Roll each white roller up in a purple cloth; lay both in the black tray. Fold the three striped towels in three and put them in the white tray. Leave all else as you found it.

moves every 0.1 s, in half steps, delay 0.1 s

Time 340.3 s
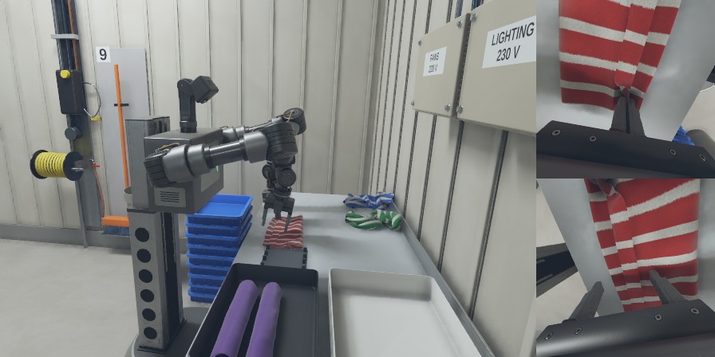C515 R508634567483598503597518486080e509539510 L513638605513599498402513515002e531535649

R498514500
R494506500
R490502502
R488500504
R486500504e500496502
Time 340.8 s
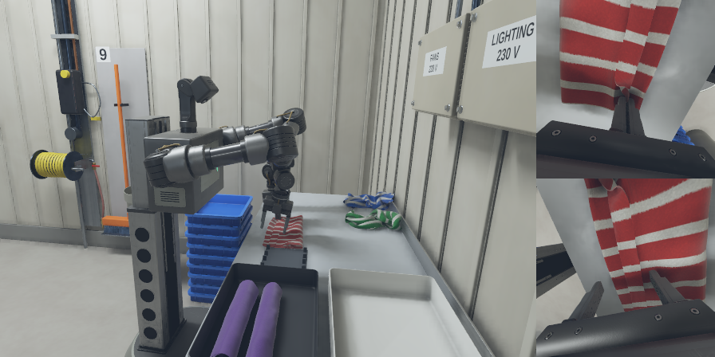C515 R506636568483598503597518486080e510540511 L513638605513599498402513515002e531535649

R484500501e498490504
R484500501e500496500
R486498502
R488494504
R490492502
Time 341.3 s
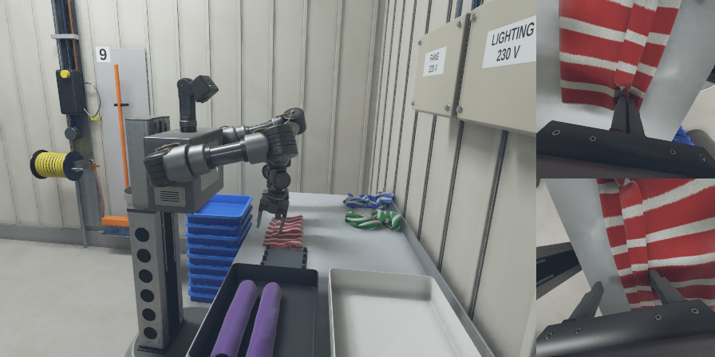C515 R502635568483598503597518486080e509539511 L513638605513599498402513515002e531535649

R490490502
R490490502
R488490502
R488494502
R486498504
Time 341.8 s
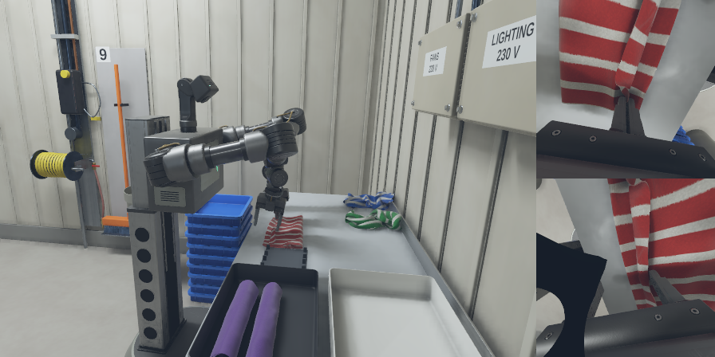C515 R499633568483598503597518485080e509538511 L513638605513599498402513515002e531535649

R486500504
R484500503
R484500501
R482500503
R482500503
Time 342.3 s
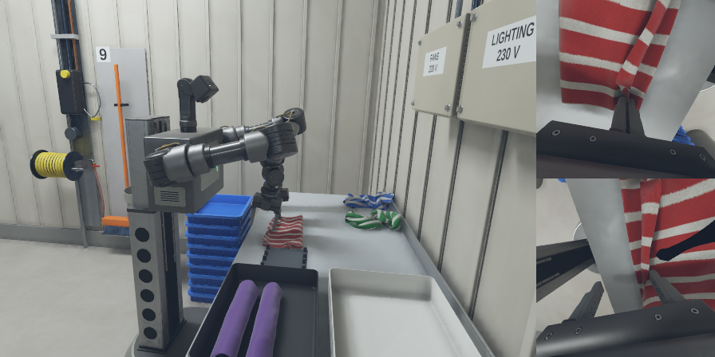C515 R495633569483598503597518485080e509538511 L513638605513599498402513515002e531535649

R480500503
R484500503
R486500502
hold
hold
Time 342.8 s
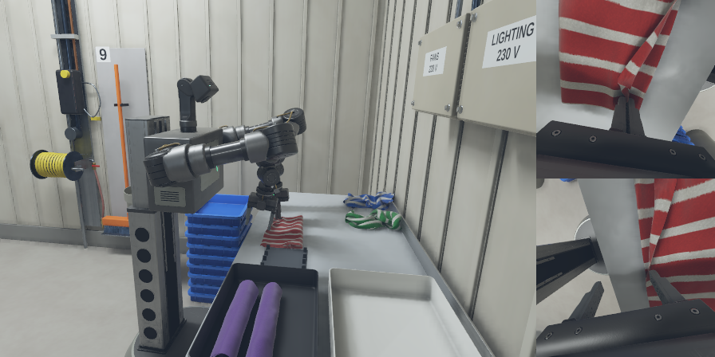C515 R491633570483598503597518486080e509538512 L513638605513599498402513515002e531535649

hold
R500500502500500500466 L500504502500500502540
L498502502500500504540
L498498502500500506540
R500498500 L496494500502500508536
L496492500502500508500
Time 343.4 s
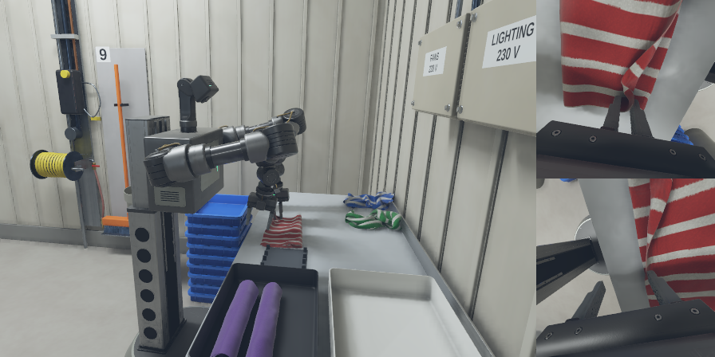C515 R491633570483598503597518486059e509538512 L513637606510600498402510515031e531535651

R500496498 L494492500502500508500e496488508
R502492496 L494492500502500510500
R502484494500500498500 L492492500502500512500
R502476492 L490492502502500514500
R504472488498500496500 L486494504502500514500
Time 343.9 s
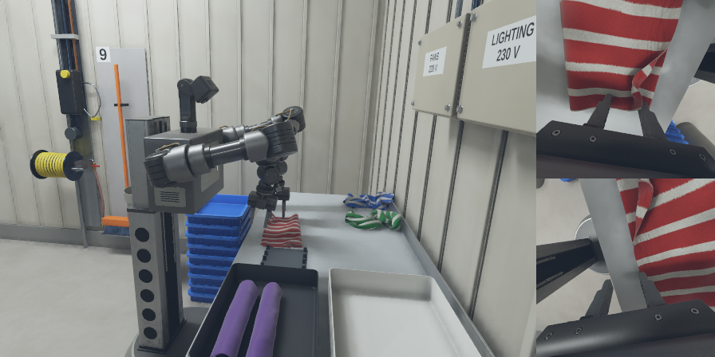C515 R491631569483599503598517486046e508536511 L511636606500600500401501515046e530533654

R506474486498500496500e490468490 L484494503503500516500
R505478484500500496500 L482494501503500516500
R507486482500500496500 L484494501501500516500
R509494480498500496500 L484494503502500514500
R511498476498500496500 L484494503502500510500
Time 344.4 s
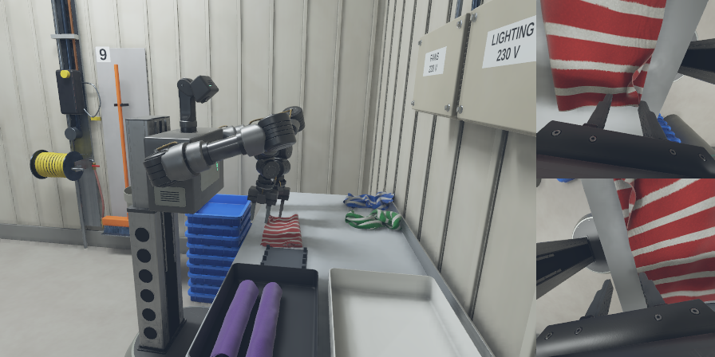C515 R493625565487599502598513485046e506530507 L507634606487599502402487515046e530533656

R511498472498500496500 L484496501502500506500
R513498466500500494500 L484498501
R515498465500500494500 L486498502
R517498463498500494500 L488498504
R515498463498500494500 L492496502
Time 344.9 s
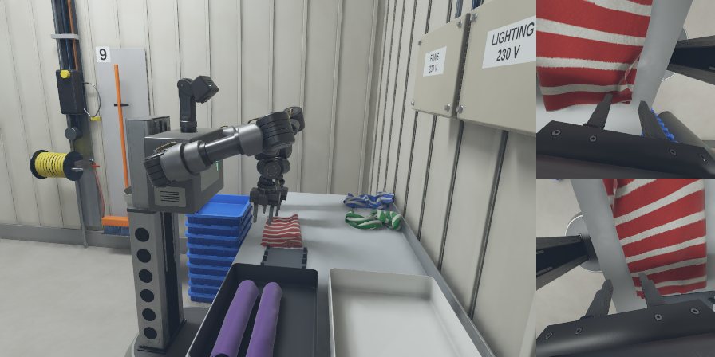C515 R497625557491600502599509485046e505529500 L503633607483599503403483514046e530533656

R515498461498500494500 L496492500
R515498461500500494500 L502486498500500498500
R515500463500500496500 L506480496500500496500
R515500465498500496500 L510474494498500494500
R515500469498500496500 L512468492498500494500
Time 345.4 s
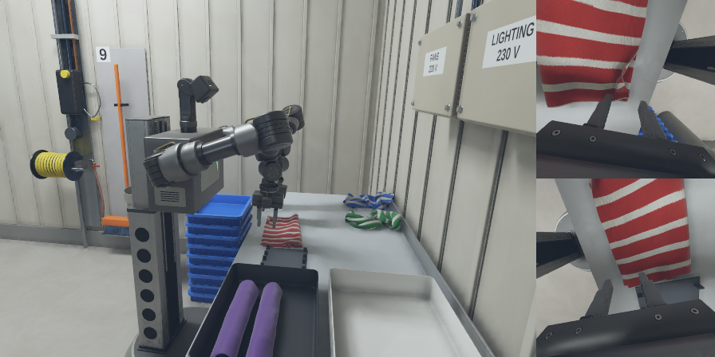C515 R501625547496600501599504485046e503529491 L503630606485599503402485515046e529530656

R513498470498500496500 L512466494498500494500
R511498474500500496500 L512468494500500494500
R509498478500500496500e491492484 L510472492500500494500e486468498
R507500484 L508478494
R504500490 L506486496498500496500
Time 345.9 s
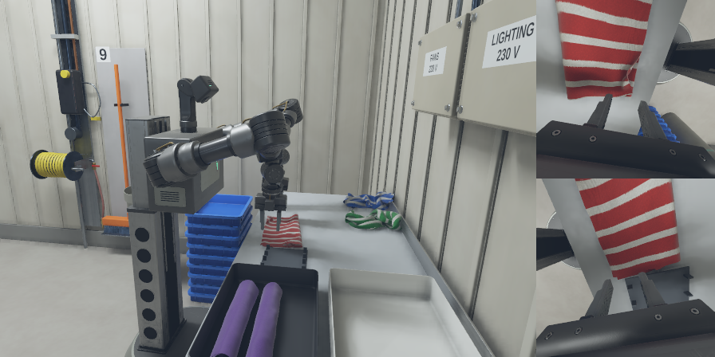C515 R504624541499600500599501485046e500528486 L507622605490600502402490515046e525522656

L504492500
L502498500500500500500
hold
hold
hold
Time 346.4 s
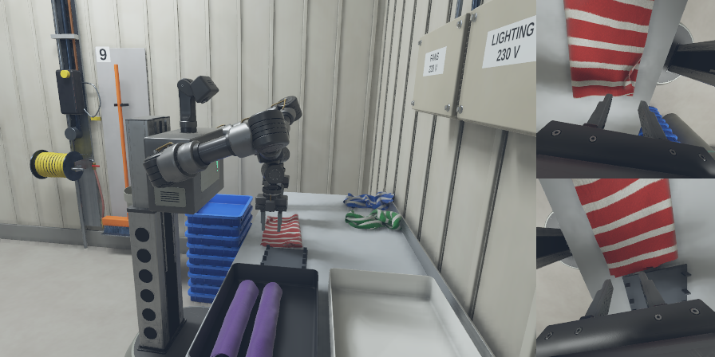C515 R504624540499600500599501485046e500528485 L507621605491600501401491515046e525522657

R500508502500498500504 L498504496500498500504
R502516502 L496510490
R504528504500496500500 L495516480500496502500
R506534504500494498500 L493522474502494504500
R504536504500494500500 L491526472502494504500
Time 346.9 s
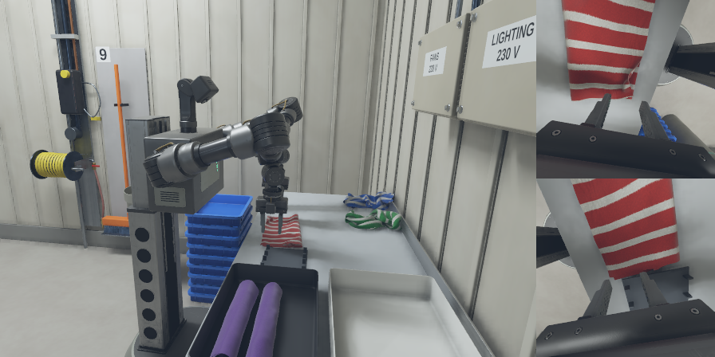C515 R505628541499600500599501487050e502532486 L506623602490600501401490512050e527524652

R504534504500496500500 L493528474502494504500
R502530504 L493526478502494504500
R500524502 L493524484500496504500
R500520500 L494522492500498504500
R500518500 L494520498500500504500
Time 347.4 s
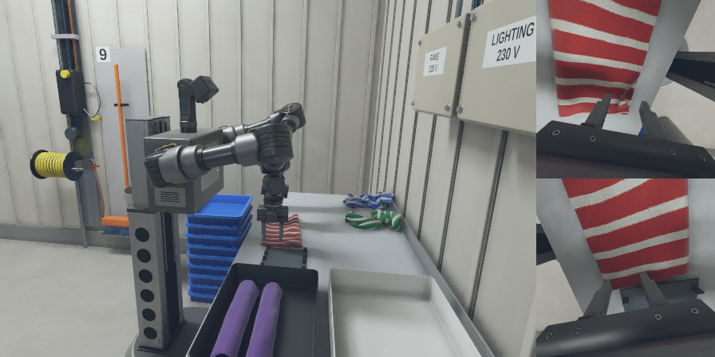C515 R505636541500600500599500490050e505538488 L505630596486599502401486508050e530531646

R500514500 L494520502
R500510500 L494518502500500502500
L492514502500500504500
L492510500
R500504500500498500500 L490504502502500504500
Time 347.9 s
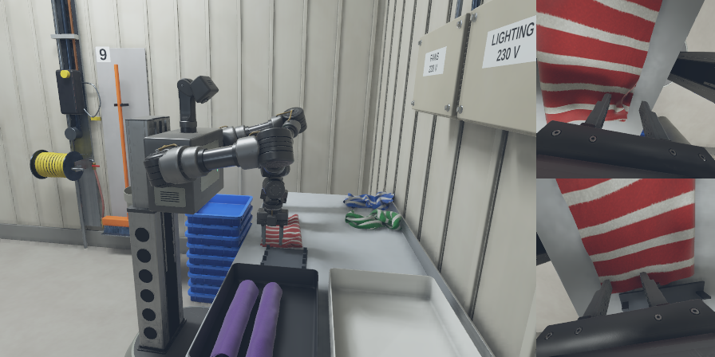C515 R505638541500600500599500490050e505540488 L503634596483599502402483508050e531535645

L484502501
L480500501500500502500
L476498501500500502500e500498494
L476498501500500504500e498494492
L478498501
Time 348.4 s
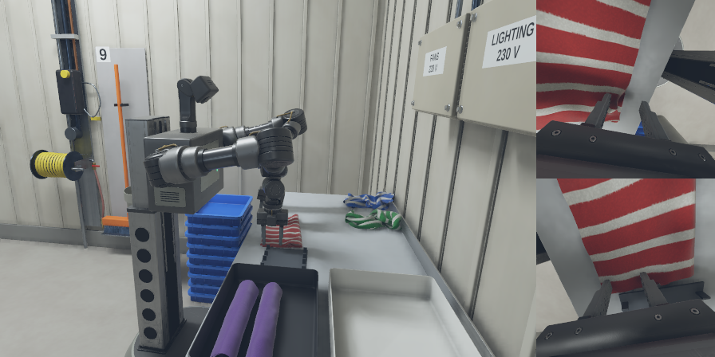C515 R505638541500600500600500491050e505540488 L498634597481598503402481508050e531535644

L482498501
L488496502500500502500
L498492502500500500500
L508486504500498498500
L516478507500498496500
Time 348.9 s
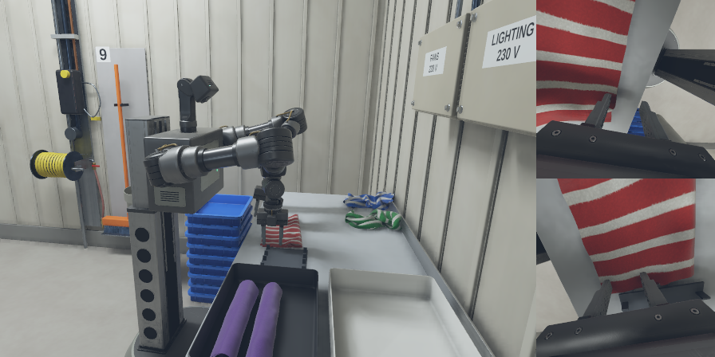C515 R505638541500600500600500491050e505540488 L495633597480598503402480508050e531533644

L522472509500498494500
L524474511498498492500
L524480511498498492500
L524492513500498492500
L526500515500498490500
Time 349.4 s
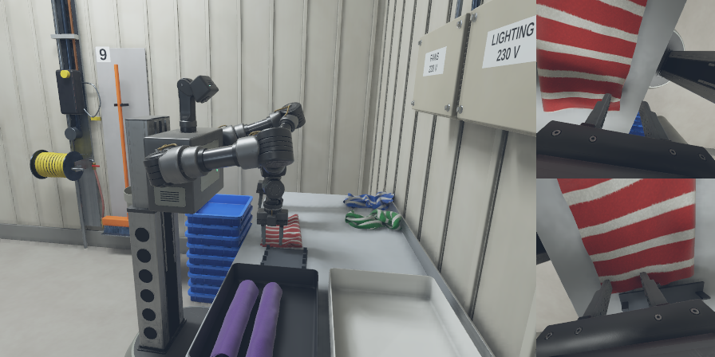C515 R505638541500600500600500491050e505540488 L501627600486599502401486506050e529528649

L525504517498498488500
L523506519498500488500
L521508521498500488500
L519510519498498488500
L516512513498498490500
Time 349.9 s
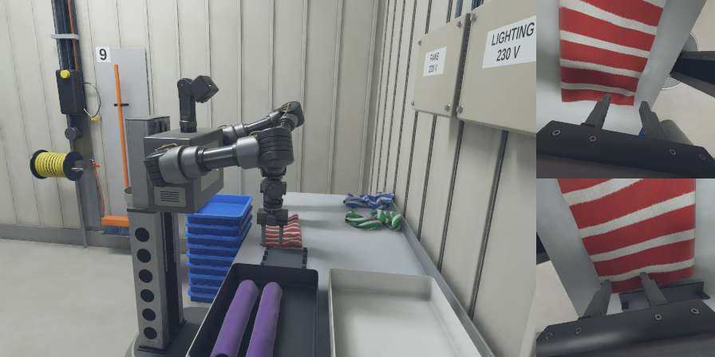C515 R505638541500600500600500491050e505540488 L506629604496600501400496505050e528528653

L510512508
L506514504500500498500
L504518502
L500522500
L500526500
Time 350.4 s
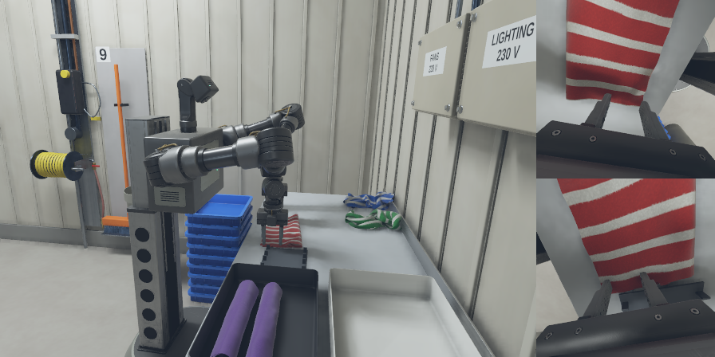C515 R505638541500600500600500491050e505540488 L508633606500600500400500504050e530532653

L500526500
L500524500
L500518500
L500514500e502506494
hold
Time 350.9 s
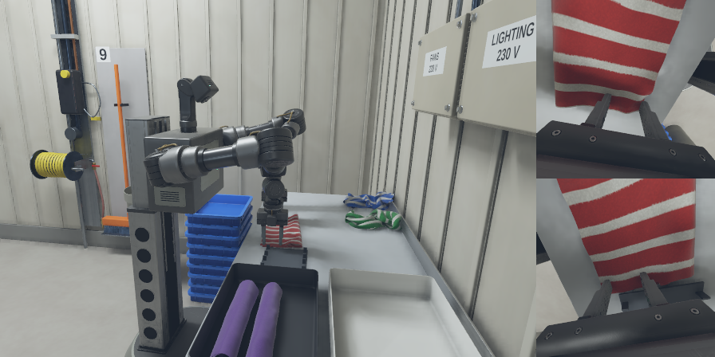C515 R505638541500600500600500491050e505540488 L508638606500600500400500504050e531536652

hold
hold
R500504500500500502497 L502504498500500500497
hold
hold
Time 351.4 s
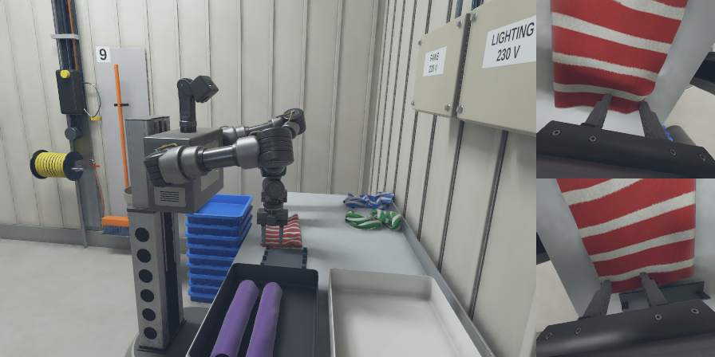C515 R505638541500600500600500491047e505540488 L508638606501600500400501504047e531536651

R500504498500500500497 L500504500500500502497
hold
R498504498500500500497 L498504500500500502497
hold
R500504500500500502497 L498504500500500500497
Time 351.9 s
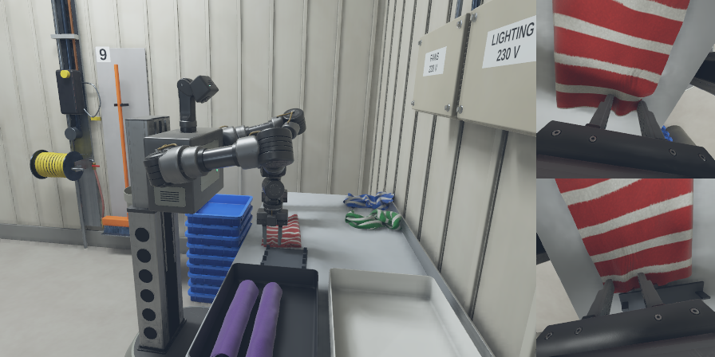C515 R505638541501600500600499491042e505540488 L508638606500600500400500504042e531536651

hold
R500504500500500502497 L500504500500500502497
hold
R500504500500500500497 L500504500500500502497
hold
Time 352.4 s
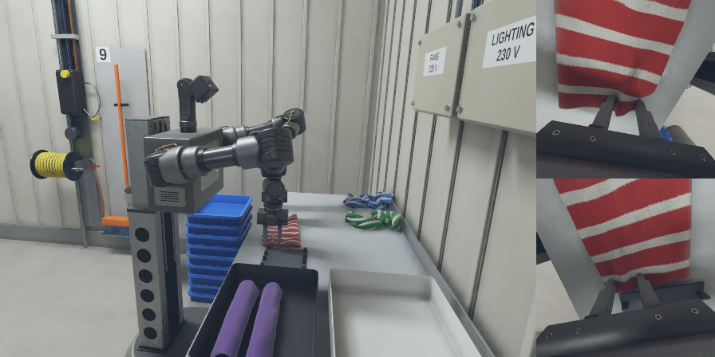C515 R505638541500600500600500491035e505540488 L508638606500600500400500504034e531536651

R500504500500500500497 L500504500500500500497
hold
R500504500500500500497 L498504500500500500497
hold
R500504500500500502497 L500504500500500502497
